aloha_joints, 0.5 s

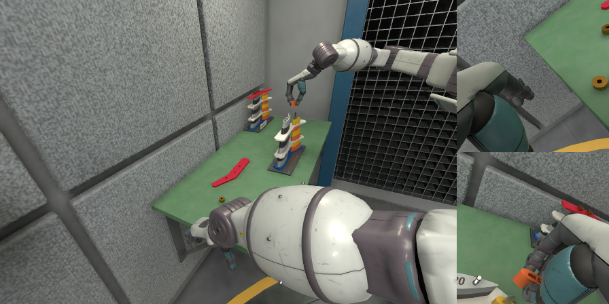R joints 118 100 -83 128 59 -89 76, 512 -592 1103, 0 -1 -100, 64 -77 1, 7, tips 22 46 152, 33 74 154, 9 72 153. L joints 121 29 -123 76 93 -26 16, 899 95 864, -1 0 -100, -83 56 1, 119, tips 21 14 152, 34 -128 154, 9 -130 155. Torso joints 458. Base. Camera 787 480 1422, 8 -87 -49, -100 -5 -8
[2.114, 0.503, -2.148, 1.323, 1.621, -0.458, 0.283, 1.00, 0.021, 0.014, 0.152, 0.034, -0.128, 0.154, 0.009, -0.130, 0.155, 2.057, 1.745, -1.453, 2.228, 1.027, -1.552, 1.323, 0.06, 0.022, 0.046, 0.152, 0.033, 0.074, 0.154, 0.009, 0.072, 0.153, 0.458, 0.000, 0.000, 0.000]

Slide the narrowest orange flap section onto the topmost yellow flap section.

[2.115, 0.503, -2.149, 1.323, 1.620, -0.458, 0.284, 1.00, 0.022, 0.014, 0.152, 0.034, -0.130, 0.154, 0.009, -0.131, 0.155, 2.052, 1.751, -1.456, 2.228, 1.025, -1.546, 1.322, 0.00, 0.026, 0.077, 0.138, 0.030, 0.056, 0.147, 0.008, 0.056, 0.146, 0.458, 0.000, 0.000, 0.000]
